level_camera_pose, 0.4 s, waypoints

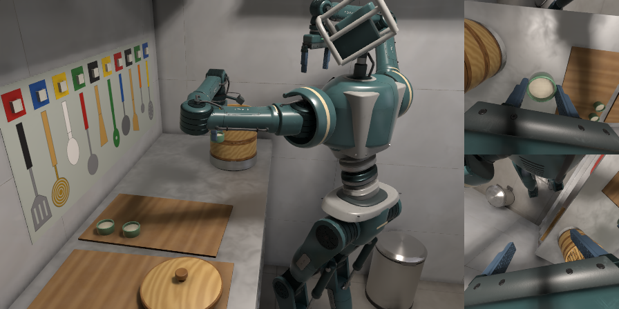R 315 261 1377, 0 100 0, -80 0 -60, 110. L -52 482 1241, 0 100 -1, -29 -1 -96, 53. Base. Camera 711, 0 41 91, 100 -1 0
R579565594500600500420500440110 L487621560500600499471499404053 B500500500

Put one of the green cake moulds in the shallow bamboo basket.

L488607596500600500471500404047
